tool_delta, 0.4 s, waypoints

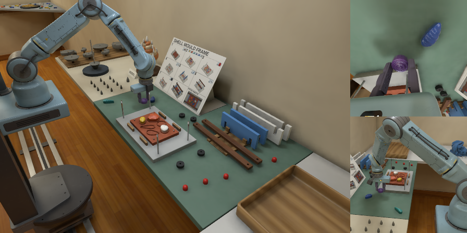R -143 609 1107, -1 100 1, 82 0 57, 34. Base. Camera 657, 0 55 84, 100 0 0

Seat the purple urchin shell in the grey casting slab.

R474495415500500492466
